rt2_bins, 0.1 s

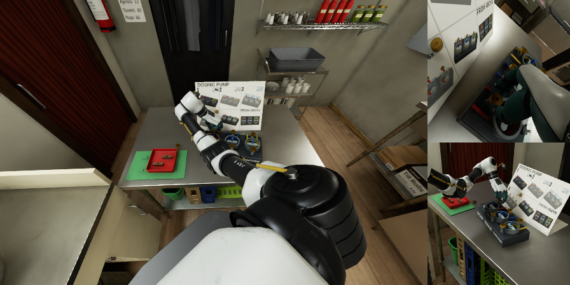R 501 -430 105, 1 0 -100, -63 -78 0, 16, tips 13 31 124, 25 62 126, 5 62 124, -10 43 56, -22 41 51. Base. Head -40 50. Camera 51 -52 682, 49 -41 -77, -64 -77 0

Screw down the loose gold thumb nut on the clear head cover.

0 128 128 128 128 128 128 251 128 128 128 128 128 128 128 128 128 128 128 128 128 128 128 128 128 128 128 128
